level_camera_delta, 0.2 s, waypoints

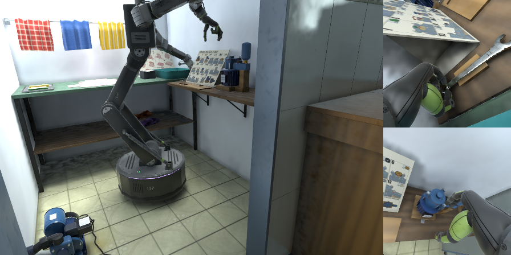R 135 -67 1593, 1 100 0, 99 -1 12, 71, tips 14 4 124, 23 90 125, 6 90 125, -9 40 66, -21 39 60. L 30 263 2190, 16 98 10, -52 0 85, 6, tips 18 -32 106, 18 -61 108, 7 -45 63, -10 -43 56, -22 -42 51. Base. Camera 1027, -1 32 95, 100 3 0

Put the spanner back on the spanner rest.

R500500500500500500501t500500500i500500500m500500500r500500500l500500500 L500502500500500500494t500497498i501506497m500500500r500500500l500500500 B500500500
